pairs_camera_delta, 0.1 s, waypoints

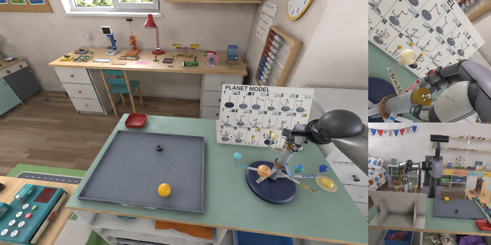R 357 79 537, 0 76 65, 36 -61 71, 24, tips 13 21 104, 20 57 106, 4 57 105, -8 35 47. Base. Head -8 41. Camera 1441, 0 -76 -66

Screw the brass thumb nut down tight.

position x=+0 y=+0 z=+0 rotation rx=+0.1 ry=-41.9 rz=-36.2 grip=+12 thumb thumb_x=-1 thumb_y=-5 thumb_z=+0 index index_x=+0 index_y=+7 index_z=-1 middle middle_x=+1 middle_y=+7 middle_z=-1 ring ring_x=+0 ring_y=+0 ring_z=+5 | base forward=+1 left=+0 turn_left=+0.0
